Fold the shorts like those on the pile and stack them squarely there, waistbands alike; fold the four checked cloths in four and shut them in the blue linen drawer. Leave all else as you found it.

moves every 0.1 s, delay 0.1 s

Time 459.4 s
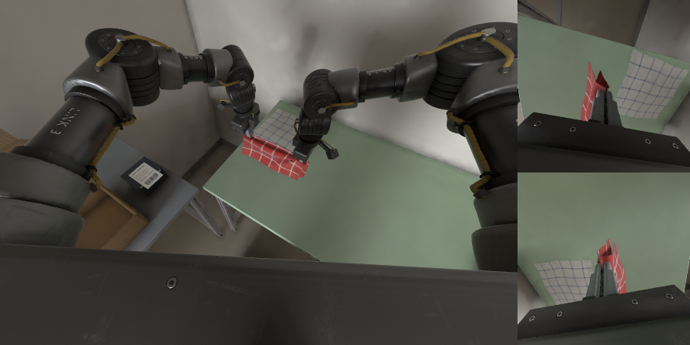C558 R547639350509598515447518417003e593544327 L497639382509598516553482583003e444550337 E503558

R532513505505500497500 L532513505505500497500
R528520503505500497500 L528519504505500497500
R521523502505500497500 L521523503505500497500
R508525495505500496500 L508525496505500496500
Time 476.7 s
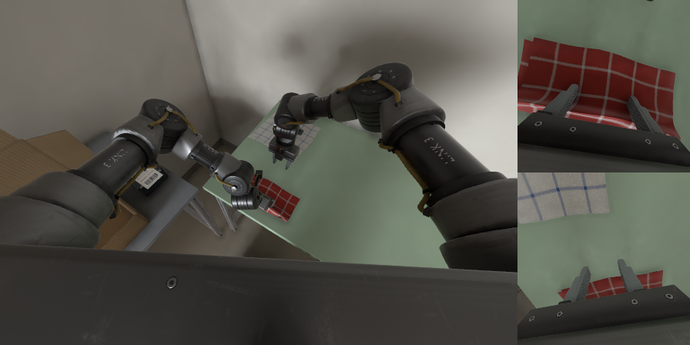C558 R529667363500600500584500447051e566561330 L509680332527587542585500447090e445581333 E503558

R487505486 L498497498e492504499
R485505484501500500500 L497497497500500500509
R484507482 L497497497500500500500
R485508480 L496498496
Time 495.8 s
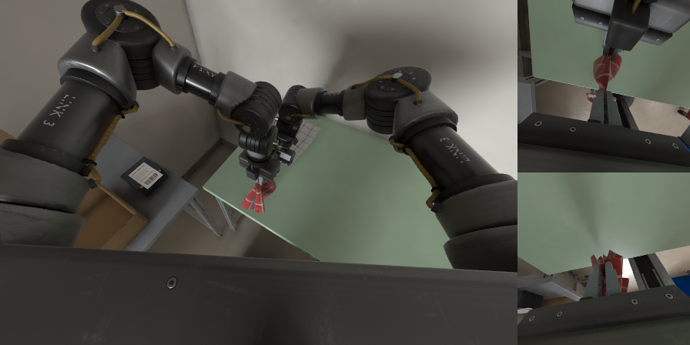C558 R515654340473586458584501446009e573562330 L506636326502600502584500446003e451540336 E503558

R498500497492500505500 L503493504493500504500
R498500497493500504500 L503494504494500504500
R498500497494500504500 L503494504495499503500
R498500497495500503500 L502495503495500503500
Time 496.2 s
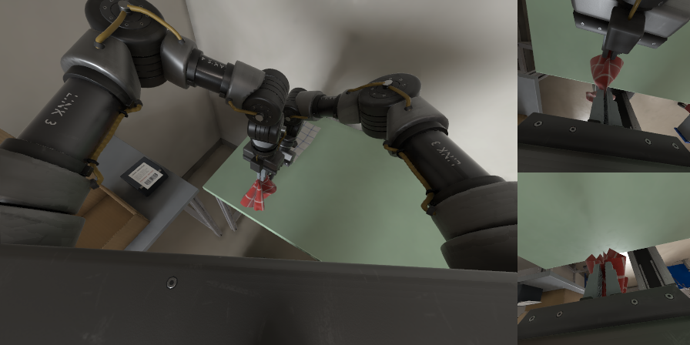C558 R514655339467580449584501446009e571565330 L507633328496600493584500446003e454538335 E503558

L501496502497500502500
hold
hold
L500500500
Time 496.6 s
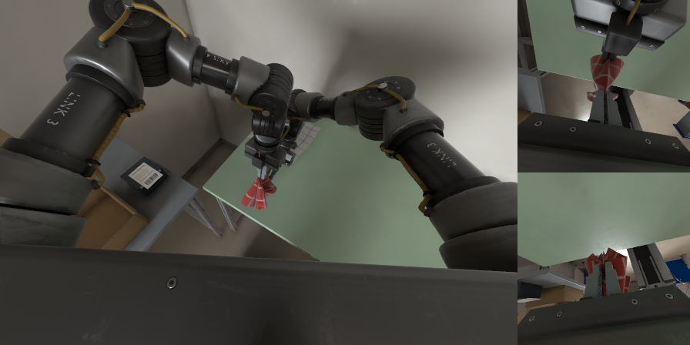C558 R513655339466577447584500446009e570566329 L507632328493599489584500447003e456537335 E503558

hold
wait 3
R501500500
hold
hold
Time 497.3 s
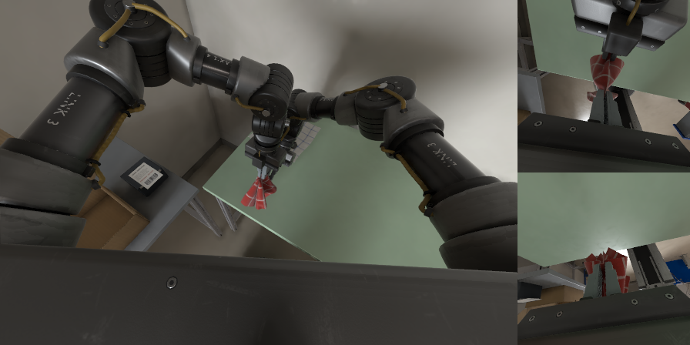C558 R514655339466577447584500446009e570566330 L507632328493599489585500447003e456538335 E503558

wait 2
R500498501501501499500 L499499501501501499500
R501497503502503499500 L498499503502503499500
R502496505504504498500 L498499504503504498500
R502496506504505498500 L498499505504505498500
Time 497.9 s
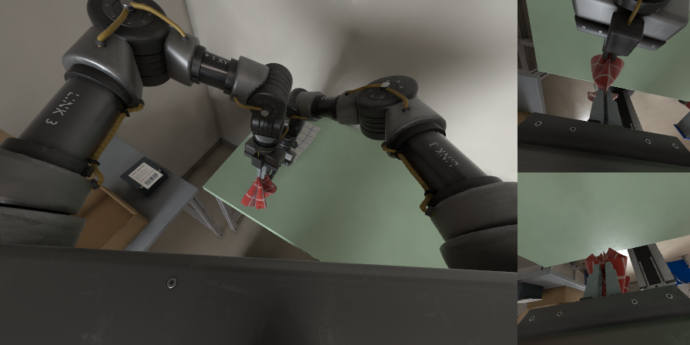C558 R514654339465578448583500445009e571566330 L507632329494599491584500445003e456537335 E503558

R502495507504505497500 L497499506505505498500
R502494507505506497500 L497499506505505498500
R503494508506506497500 L496499506505506497500
R503494509506507497500 L496499507505506497500
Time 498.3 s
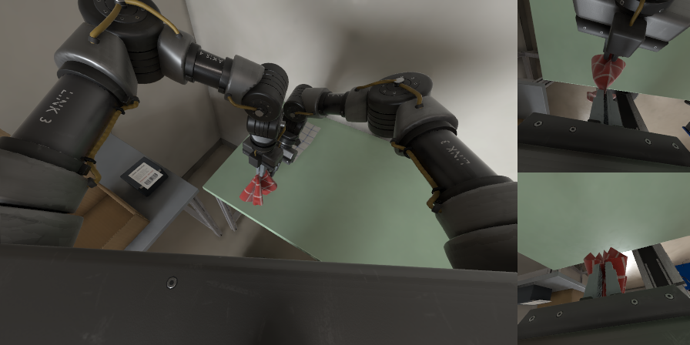C558 R515652342465582456579501439009e576564330 L506632331496600497580501440003e453536335 E503558

R503494509505507496500 L497498507505507497500
R503493509506507496500 L497498507506507497500
R503493508506506496500 L497498507506507497500
R503493509506506497500 L496499507506506497500
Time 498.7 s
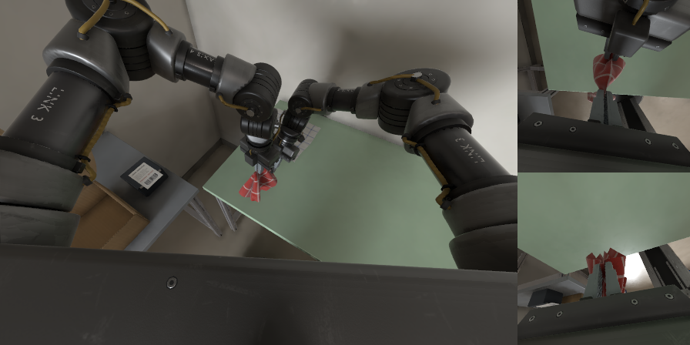C558 R516650345466587465574502432009e581562329 L505631334500600504574502433003e450535335 E503558

R503494508505506497500 L497499506505506497500
R503494508505506497500 L497499506505506497500
R502494507505506497500 L497498506504506498500
R502495507505505497500 L497499506504505498500e495495499
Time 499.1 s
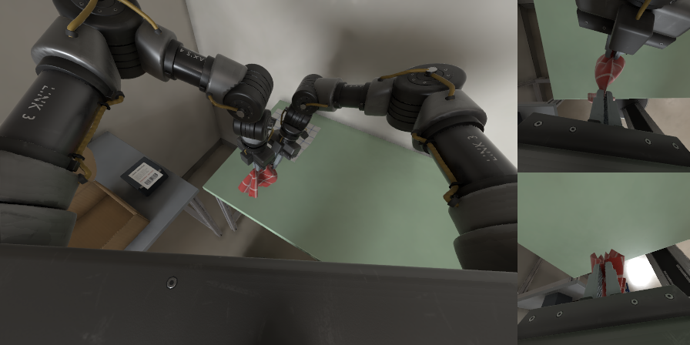C558 R517648349467591475568505427009e584559329 L503631336505599511568505427003e446534335 E503558

R502496506504504497500 L498499505504504498500e493496500
R502496505503504498500 L498499503503504498500e493498500
L499499502
R501499501
